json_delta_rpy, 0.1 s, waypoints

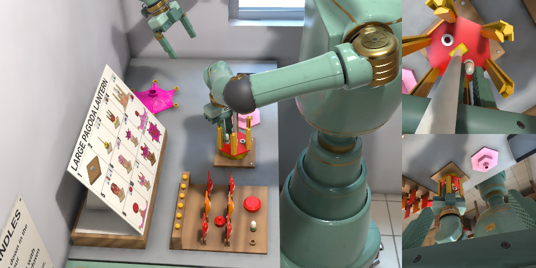R 481 -170 296, -45 28 -85, -55 -84 2, 110. L 370 21 78, -7 14 -99, 88 48 0, 13. Base. Camera 475 1182 1220, -2 -72 -70, -100 7 -5

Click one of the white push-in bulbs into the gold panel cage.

{"right": {"position": {"x": 0.1, "y": 0.4, "z": -0.1}, "rotation": {"roll": 0.0, "pitch": -0.1, "yaw": 0.2}}, "left": {"position": {"x": -0.8, "y": 0.3, "z": -2.0}, "rotation": {"roll": -0.3, "pitch": 0.1, "yaw": 0.1}, "grip": 0.00}, "base": {"forward": 0.1, "left": -0.4, "turn_left": 0.0}}
